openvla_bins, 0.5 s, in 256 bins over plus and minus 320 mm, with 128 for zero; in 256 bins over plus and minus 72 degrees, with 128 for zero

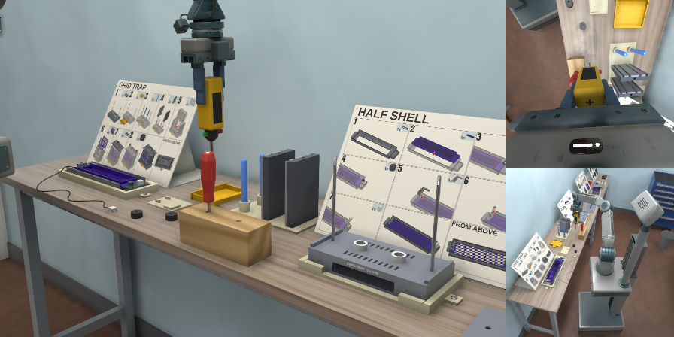R -89 -149 1105, 2 96 27, 65 -22 73, 42. Base. Camera 442, -1 -96 -26

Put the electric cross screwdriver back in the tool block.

148 140 94 127 128 128 73 128 128 128
